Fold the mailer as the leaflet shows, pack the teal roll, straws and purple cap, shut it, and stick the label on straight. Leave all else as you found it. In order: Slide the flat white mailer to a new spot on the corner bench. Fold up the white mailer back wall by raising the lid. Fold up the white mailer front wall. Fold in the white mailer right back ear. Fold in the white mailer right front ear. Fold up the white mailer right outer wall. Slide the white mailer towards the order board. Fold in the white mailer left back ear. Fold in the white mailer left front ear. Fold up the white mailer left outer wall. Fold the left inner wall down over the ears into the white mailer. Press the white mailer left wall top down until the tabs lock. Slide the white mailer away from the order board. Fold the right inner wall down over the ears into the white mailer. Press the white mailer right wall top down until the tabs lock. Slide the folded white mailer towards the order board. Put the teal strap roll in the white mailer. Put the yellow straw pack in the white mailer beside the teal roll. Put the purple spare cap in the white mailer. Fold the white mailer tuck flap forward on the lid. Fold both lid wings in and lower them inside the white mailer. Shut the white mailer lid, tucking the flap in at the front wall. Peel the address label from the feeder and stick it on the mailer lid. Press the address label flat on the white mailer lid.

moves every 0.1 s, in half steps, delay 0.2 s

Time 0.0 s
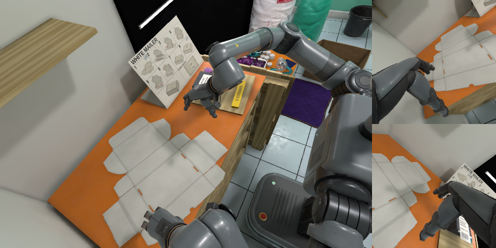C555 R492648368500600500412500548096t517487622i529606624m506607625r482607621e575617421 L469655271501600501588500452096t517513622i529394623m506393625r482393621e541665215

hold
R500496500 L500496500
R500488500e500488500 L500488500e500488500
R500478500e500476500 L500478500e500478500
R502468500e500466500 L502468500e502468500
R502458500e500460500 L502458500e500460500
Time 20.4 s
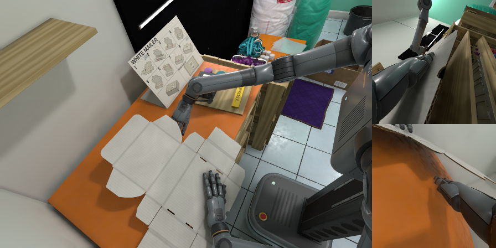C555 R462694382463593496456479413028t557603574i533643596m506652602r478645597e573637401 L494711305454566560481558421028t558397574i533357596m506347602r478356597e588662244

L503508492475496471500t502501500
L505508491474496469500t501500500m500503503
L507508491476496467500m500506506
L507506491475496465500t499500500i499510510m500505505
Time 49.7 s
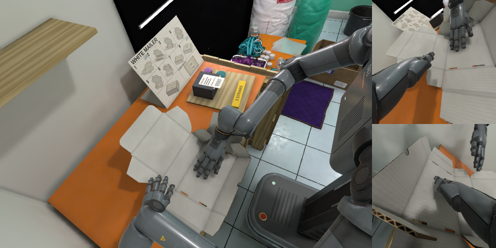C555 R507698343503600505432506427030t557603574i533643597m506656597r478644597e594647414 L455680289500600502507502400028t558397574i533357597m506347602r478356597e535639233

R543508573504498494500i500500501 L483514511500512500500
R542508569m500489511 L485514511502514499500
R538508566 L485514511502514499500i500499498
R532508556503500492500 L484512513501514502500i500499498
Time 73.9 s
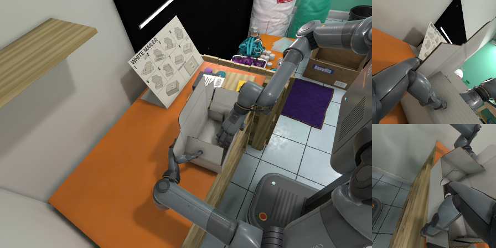C555 R525692363503600505425506434096t517493623i529606623m506606625r482607621e607628436 L482672345579516560560500420077t520501624i528402626m506414625r484411621e537655257

L501534508t495492500i500501500m500502499r500501500
L499526503499498503500t496492501i500502501
Lt496495500i500501500m500503500r500502500
hold
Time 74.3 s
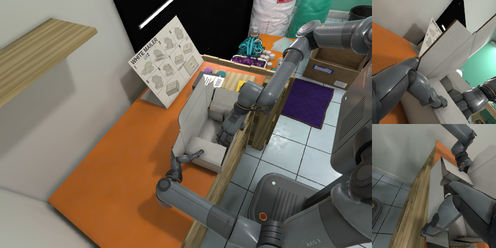C555 R525692363504600505425506434096t517493623i529606623m506607625r482607621e607628436 L483677347579515560561500421072t520497624i528402626m506415624r484411621e537656259

hold
Rt500499499m500499501
Lt496496500i500501500m500503500r500501500
hold
Rt500501501
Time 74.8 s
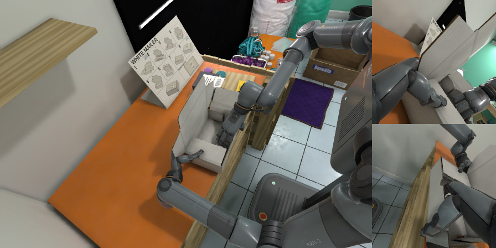C555 R525692363503600505425506434096t518492622i529606623m506607625r482607621e607628436 L483678347578516560561500421071t521496624i528403626m506416624r484413621e537656259

Rt500501501 Lr500501500
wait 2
Rt499500500 L498504501
R504482500t499499499
R506442500 L498504501t497496500
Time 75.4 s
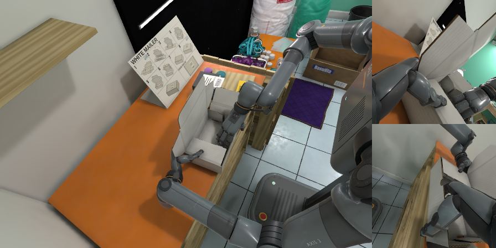C555 R525692363503600505425506434096t518493623i529606623m506607625r482607621e607628436 L483678347578516560561500421070t520496624i528404626m506416624r484414621e537656259

R499408498m500500499 Lm500503500
R496402502t500496500m500501499 Li500501500
R498430501t500495500 Lm500503500
R498470501e492478506 Lt497496500r500501500
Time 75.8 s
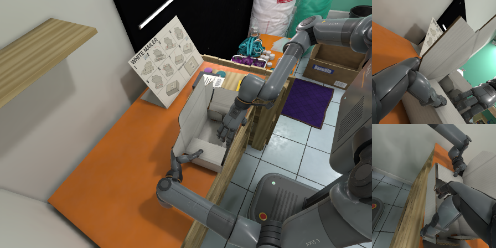C555 R526678363505600506426508434096t517492622i529606623m506606625r482607621e605620439 L483678347578516560561500421069t520495624i528404626m506416625r484414621e537656259

hold
hold
hold
hold
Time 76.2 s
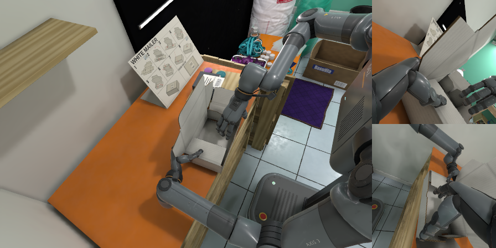C555 R526672363506600506426509433096t517487622i529606623m506607625r482607621e604618440 L483678347578516560561500421067t521495624i528405626m506417625r484415621e537656259

R490484480496484502500t500504501i500496501m500496500r500496500 Lm500504500r500501500
R475468460495470504500t500509502i499491501m500491500r501491500
R453470444495468504500t500510501i499488501m500488500r501489500 Li500501500
R438486434495472504500t500512500i499488500m500488500r501489500
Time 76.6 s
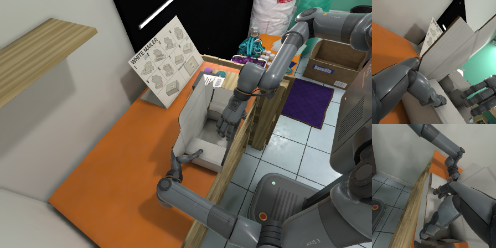C555 R523668359504600505434507426094t517491623i529601625m506602625r482602621e600616439 L483678347578516560561500421067t520494624i528405626m506417625r484415621e537656259

R430496429494474502500t500512500i499488500m500488500r501489500
R428502430494476502500t500504500i500498500m500498500
R430508429495480504500t500518500i499490500m500494500r501494500 Lt497496500
R438520433495484504500t499504500i500497500m500496500r500497500
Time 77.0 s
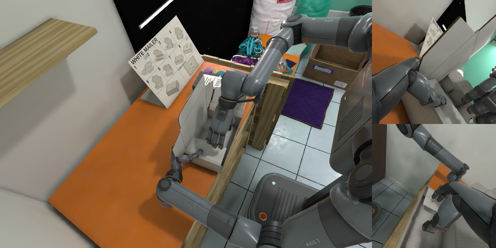C555 R509667345502600502450503413067t517505624i527587625m506589625r484588621e582617428 L483678347578516560561500421066t520494624i528406626m506417625r484415621e537656259

R458536450497490503500t500515499i499492500m500495500
R478550468t500495500i500502500m500499500
R491554484
R496548491
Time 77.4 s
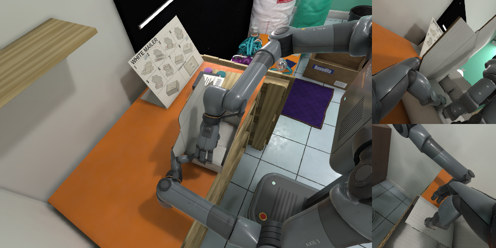C555 R499674333500600500457500410051t517516624i527581625m506585625r484586621e573621417 L483678347578515560561500421066t521493624i528406626m506417625r484415621e537656259

R498530496t500496500 Li500501499m500505499r500501500
R500514500500500500500t500497500 Lt498498499
R501506502 Lt498497500r500502500
Lt498496499i500501500m500506499r500503500
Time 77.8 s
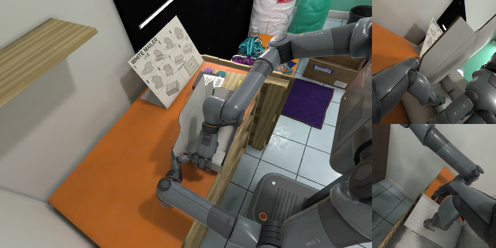C555 R498680332500600500457500410059t517509624i527585625m506585625r484586621e572623414 L483678347578516560561500421062t519491624i528407625m506417625r484416621e537656259

R501504502t500501500i500498500m500497500r500497500 Lt498496500i500502501m500507500
R501510502t500504500i500496500m500495500r500495500e501498502 Li500503500r500502500
R501516502i500495500m500495500r500495500 Lt498497500m500507499r500502500
R498520501t500504500i500495500m500495500r500495500 Lt498499500
R500520500t500499500i500495500m500495500r500495500 Lt498500500i500499500m500506499
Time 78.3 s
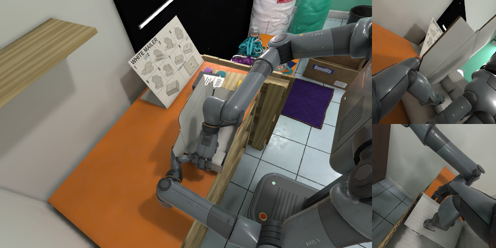C555 R498681332500600501457500410054t517511624i527582625m506582625r484582621e572623414 L482678347578516561561500421058t519488624i528410625m506418625r484419621e537656259

R500518500i500495500m500495500r500495500 L501502497t498502500i500498500
R500518500i499495500m500495500r500495500 L501500497i500498500
R500516500i499494500m500495500r500495500 L500498496t498502500m500504500
R499514498i499494500m500495500r500495500 Lt499502500i500499500
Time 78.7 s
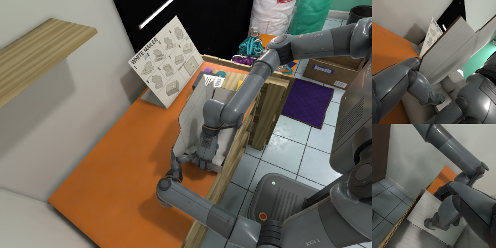C555 R498684332500600500457500410048t517511624i526576625m506575625r485576621e572625413 L483678347578516560561500421058t518489624i528409625m506420625r484420621e537656259

R499512498t500502500i500499500m500499500r501494500 L499496498i500499500
R500512500t500509499i500497499m500499499 L499496498
R499510498t500511499i500496499m500498499r500499500 L498496496
R498508496i500495499m500497499r500498499 L499496498t499501500m500503499
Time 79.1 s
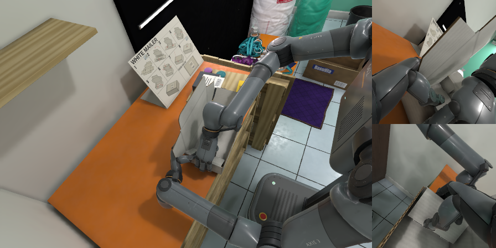C555 R498687331500600500457500410044t517511623i526571625m506572625r485570621e572626412 L482677347578516560561500421060t518491624i528408625m506420625r484420621e538656259

R498504496t500509500i500494499m500497500r500497499 L499496498
R498502496t500509500i499493499m500496500 L499496498
R498500496t500510499i499493499m500496500 L499496498i500499500
R498500496t500511498i499492498m500495499r500498500 L501496497
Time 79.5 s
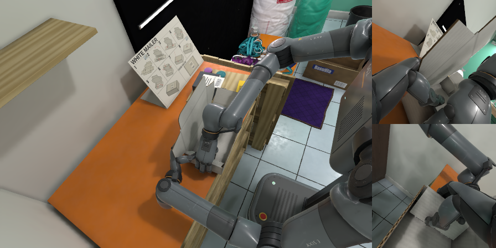C555 R498688330500600500457500410034t517518623i525568624m506569624r486568621e572626411 L482676347578516560561500421061t517492624i528408625m506421625r484420621e537656258

R498500494t500511498i499491498m500495499r500499500 L501496497t501500500
R496500495t501511498i499491498m500495499r500499500 L499496498t500501500
Rt501510498i499491498m500495499r500499500 L499496498
Rt501511498i499491498m500495499 L499496498
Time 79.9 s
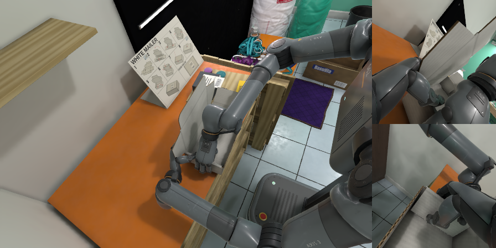C555 R497688329500600500457500410022t517525623i525563623m506564623r486566621e571626410 L482676346578516560561500421061t517492624i528407625m506421625r484420621e537656258

R500500500t501513497i499491498m500495499r500499500 L499496498
Rt501514497i499490498m500495499r500499500 L501496497
Rt502516496i499489497m500494499r500498500
Rt502517495i499488496m500493498
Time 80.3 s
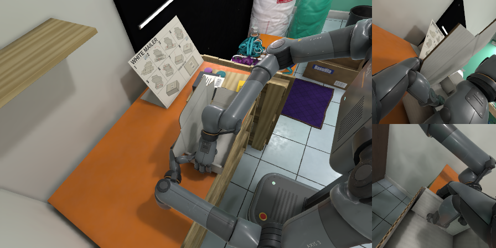C555 R497688329500600500457500410019t517526623i525561624m506561623r486565620e571626410 L482675346578516560561500421062t517492624i528407625m506421625r484420621e537655258

Rt502519495i499487496m500493498r500498500
Rt502520495i499487496m500493498r500498500
Rt502521494i499486495m500492497 L500498500
Rt503522494r500498499
